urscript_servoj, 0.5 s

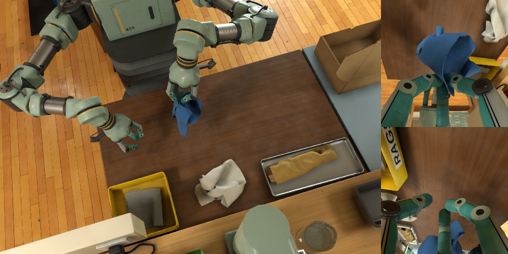R joints 91 42 -83 103 124 -91 -67, 517 -125 934, 10 35 -93, -91 40 6, 16, tips 0 -28 147, 8 5 147, -9 5 147. L joints 101 27 -67 99 142 -122 -21, 494 61 1082, 15 -25 -96, 76 65 -5, 3, tips 0 9 147, 6 -7 145, -6 -8 146. Torso joints 286. Base. Camera 1003 17 1953, -42 5 -91, 27 96 -7
servoj([1.5922, 0.7278, -1.4535, 1.8057, 2.1658, -1.5840, -1.1724]) # right
rq_move(226) # right
set_thumb([0.000, -0.028, 0.147]) # right
set_index([0.008, 0.005, 0.147]) # right
set_middle([-0.009, 0.005, 0.147]) # right
servoj([1.7577, 0.4690, -1.1755, 1.7286, 2.4772, -2.1372, -0.3620]) # left
rq_move(250) # left
set_thumb([0.000, 0.009, 0.147]) # left
set_index([0.006, -0.007, 0.145]) # left
set_middle([-0.006, -0.008, 0.146]) # left
set_torso([0.286])
set_base([0.000, 0.000, 0.0000])

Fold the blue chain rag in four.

servoj([1.5929, 0.7013, -1.4555, 1.7900, 2.1589, -1.5805, -1.1628]) # right
set_thumb([0.000, -0.029, 0.147]) # right
servoj([1.8028, 0.4994, -1.2586, 1.7200, 2.4477, -2.0299, -0.0293]) # left
rq_move(255) # left
set_thumb([0.000, -0.004, 0.139]) # left
set_index([0.003, -0.001, 0.143]) # left
set_middle([-0.002, -0.002, 0.143]) # left
